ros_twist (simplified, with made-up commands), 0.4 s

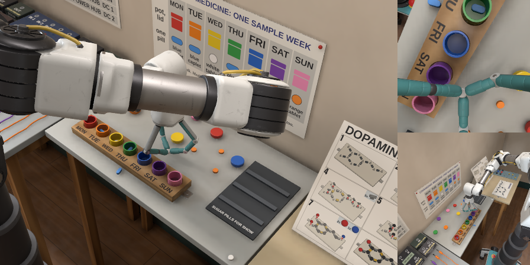R 423 -194 835, 0 0 -100, 99 -17 0, 7, tips 0 -10 165, 8 4 166, -9 5 166. Base. Camera -352 -719 1805, 64 36 -68, 51 -86 2

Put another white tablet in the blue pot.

twist: {linear: {x: -0.062, y: 0.080, z: -0.035}, angular: {x: 0.00, y: 0.00, z: 0.00}}
gripper: {position: 0.000}
thumb: {thumb_x: 0.000, thumb_y: 0.000, thumb_z: 0.000}
index: {index_x: 0.000, index_y: 0.000, index_z: 0.000}
middle: {middle_x: 0.000, middle_y: 0.000, middle_z: 0.000}
cmd_vel: {linear: {x: 0.000, y: 0.000}, angular: {z: 0.000}}
